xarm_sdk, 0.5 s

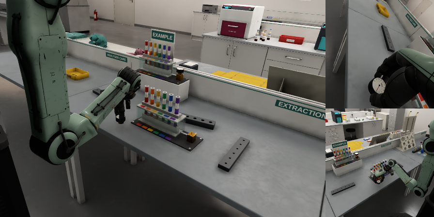R 396 203 66, 0 0 -100, 41 91 0, 35, tips 20 30 148, 31 84 150, 8 84 149, -13 49 70. Base. Camera -92 -591 587, 61 65 -45, 75 -66 5
arm.set_servo_cartesian([396.1, 202.7, 66.2, 179.8, 0.0, 155.8])
arm.set_gripper_position(261)
arm.move_thumb(19.7, 29.5, 148.2)
arm.move_index(31.3, 84.3, 149.7)
arm.move_middle(8.1, 83.6, 149.4)
arm.move_ring(-13.5, 49.4, 70.4)
base.move(0.0, 0.0, 0.0)

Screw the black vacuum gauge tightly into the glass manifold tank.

arm.set_servo_cartesian([438.4, 90.0, 97.8, 180.0, -0.2, 152.6])
arm.set_gripper_position(154)
arm.move_thumb(20.6, 45.3, 144.6)
arm.move_index(29.9, 75.0, 147.8)
arm.move_middle(8.0, 75.1, 146.4)
arm.move_ring(-13.5, 50.8, 67.2)
